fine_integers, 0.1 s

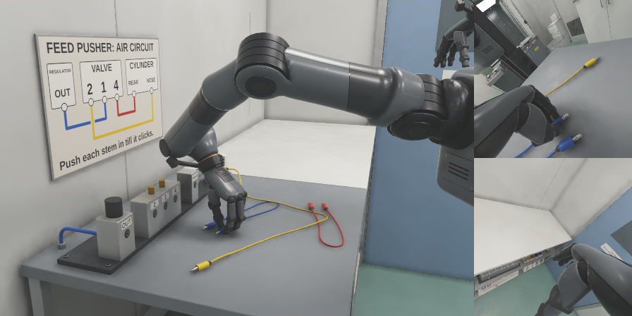R 535 -152 379, 0 0 -100, 100 0 0, 96, tips 17 -13 122, 29 106 124, 6 107 125, -18 107 121. L 284 549 16, 1 2 -100, 74 67 2, 6, tips 17 -36 123, 25 -60 125, 6 -57 124, -13 -40 60. Base. Camera -625 645 430, 96 -13 -26, -14 -99 0
53460,-15245,37912,-22203,-22215,-19,9600,1685,-1268,12194,2906,10595,12350,560,10698,12462,-1797,10678,12109,28403,54866,1638,12772,28663,299,590,1655,-3610,12290,2464,-5968,12474,560,-5731,12391,-1326,-4041,6004,0,0,0

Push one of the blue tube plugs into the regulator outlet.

53552,-15115,37891,-22201,-22223,0,9600,1682,-1267,12195,2905,10594,12350,560,10697,12462,-1797,10676,12109,28443,54975,2919,12861,28530,334,0,1967,-5714,11482,2364,-4760,12062,560,-4714,11904,-1326,-4141,5704,-6,0,1
